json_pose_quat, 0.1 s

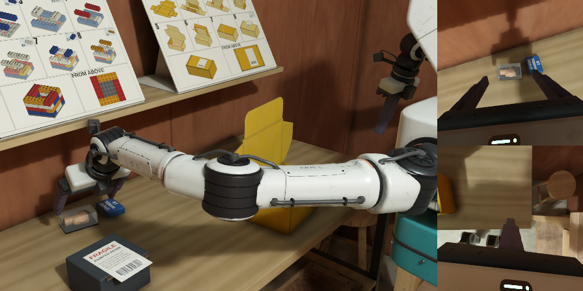R 400 -256 154, 26 0 -97, -1 -100 0, 0. L 648 556 90, 66 -3 -75, -4 -100 1, 118. Base. Camera -293 948 618, 71 -60 -37, -64 -77 1
{"right": {"position": [0.400, -0.256, 0.154], "rotation": [0.001, -0.992, 0.003, -0.130], "gripper": 0.000}, "left": {"position": [0.648, 0.556, 0.090], "rotation": [0.011, 0.935, -0.018, 0.355], "gripper": 0.118}, "base": [0.000, 0.000, 0.000]}

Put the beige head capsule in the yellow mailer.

{"left": {"position": [0.652, 0.558, 0.089], "rotation": [0.008, 0.933, -0.017, 0.359]}}
